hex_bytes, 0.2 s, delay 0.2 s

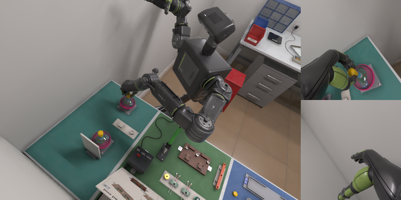R 80 288 729, -40 -5 -92, -82 -43 38, 96, tips 15 -12 123, 21 106 124, 4 106 125, -13 107 122, -28 104 102. L 18 733 580, 0 100 -1, 88 -1 -48, 16, tips 16 -32 123, 24 -63 125, 6 -63 124, -9 -40 59, -21 -41 53. Base. Camera 856, 15 79 60, 98 -19 0

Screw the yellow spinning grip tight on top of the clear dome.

7FE8028048008008000008008008008008008008008008008008008008008008007FC8078048127EBBFFFD580080E7FF8007F37FF8017F38007F47FE7FA800800800800800800
